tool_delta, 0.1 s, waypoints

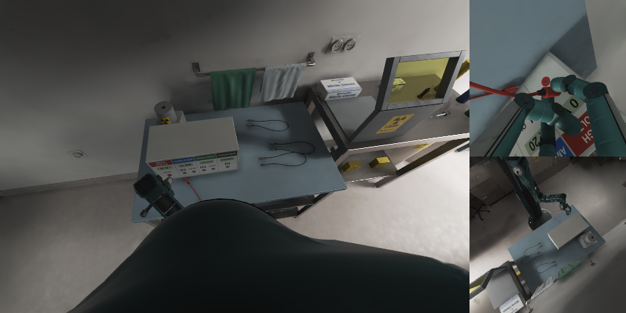R -320 735 291, -31 74 59, -30 -67 68, 22, tips 0 29 105, 11 7 150, -13 7 151. Base. Camera 842, 0 86 51, 100 0 0

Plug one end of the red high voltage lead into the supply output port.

R485499523503478519486t500500500i483491489m518490488
